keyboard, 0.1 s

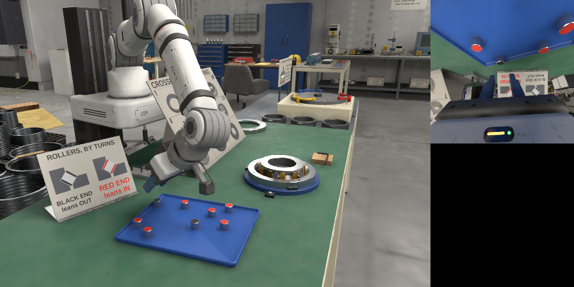R -139 326 698, -55 70 45, -63 1 -78, 32. Base. Camera 389, 0 31 95, 100 1 0

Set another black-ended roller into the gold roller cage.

> f8
